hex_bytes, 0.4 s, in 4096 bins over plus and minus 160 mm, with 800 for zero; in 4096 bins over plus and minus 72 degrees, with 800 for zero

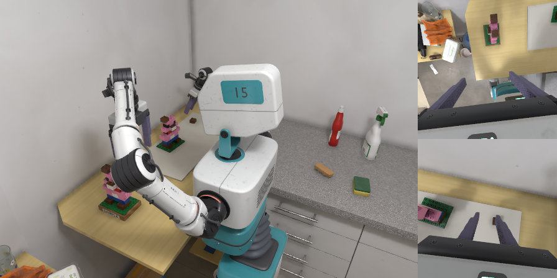R -119 890 1673, -38 91 17, 42 1 91, 47. L -243 625 873, 0 100 0, 46 0 89, 128. Base. Camera 1004, 0 55 84, 100 0 0

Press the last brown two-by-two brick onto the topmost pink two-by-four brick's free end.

6E09E8A1D80C8797DDA12800800800800800800000800800800
